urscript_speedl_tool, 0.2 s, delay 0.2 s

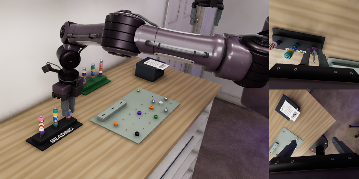R 346 300 1258, 0 100 0, 97 0 24, 110. L -176 566 849, 0 100 0, 46 0 89, 23. Base. Camera 1509, 5 47 88, 99 -11 0

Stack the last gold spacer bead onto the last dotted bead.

speedl(in_tool([0.000, 0.000, 0.000, 0.00, 0.00, 0.00]), a=5) # right
rq_move(0) # right
speedl(in_tool([-0.004, 0.022, -0.200, -0.01, -0.01, 0.05]), a=5) # left
rq_move(201) # left
set_base([0.000, 0.000, 0.00])
